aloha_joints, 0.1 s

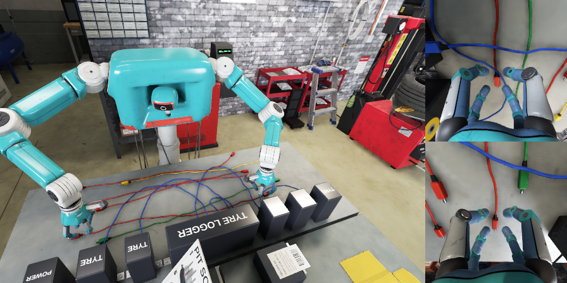R joints 46 66 -67 97 71 -72 88, 424 -386 866, 0 -7 -100, 71 -71 5, 36, tips 0 -25 123, 25 0 123, 0 25 123, -25 0 123. L joints 37 46 -43 89 54 -91 82, 466 331 867, 1 7 -100, -71 -70 -6, 37, tips 0 25 123, 25 0 123, 0 -25 123, -25 0 123. Torso joints 543. Base. Camera 960 -128 1591, -74 31 -60, 34 94 6
[0.649, 0.803, -0.749, 1.551, 0.951, -1.591, 1.438, 0.29, 0.000, 0.025, 0.123, 0.025, 0.000, 0.123, 0.000, -0.025, 0.123, -0.025, 0.000, 0.123, 0.806, 1.145, -1.178, 1.699, 1.231, -1.265, 1.542, 0.29, 0.000, -0.025, 0.123, 0.025, 0.000, 0.123, 0.000, 0.025, 0.123, -0.025, 0.000, 0.123, 0.543, 0.000, 0.000, 0.000]

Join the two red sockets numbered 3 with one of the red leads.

[0.643, 0.830, -0.752, 1.544, 0.927, -1.604, 1.451, 0.29, 0.000, 0.026, 0.123, 0.025, 0.000, 0.123, 0.000, -0.025, 0.123, -0.025, 0.000, 0.123, 0.802, 1.140, -1.178, 1.686, 1.230, -1.260, 1.541, 0.28, 0.000, -0.025, 0.123, 0.025, 0.000, 0.123, 0.000, 0.024, 0.123, -0.026, 0.000, 0.123, 0.543, 0.000, 0.000, 0.000]
